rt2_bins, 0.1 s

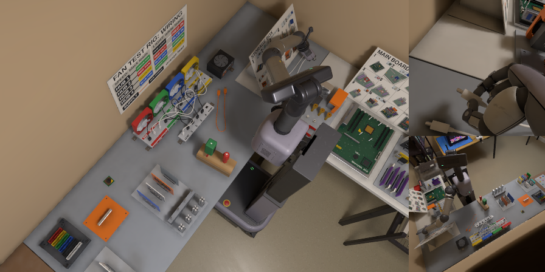R 171 -687 857, 6 -50 -86, -96 22 -19, 0, tips 15 32 90, 15 50 92, 5 39 52, -9 37 46. Base. Camera 29 607 2443, 18 -32 -93, -80 -60 5

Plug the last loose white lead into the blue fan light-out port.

0 132 148 135 133 125 122 255 129 130 126 129 126 125 128 128 128 128 128 128 128 128 128
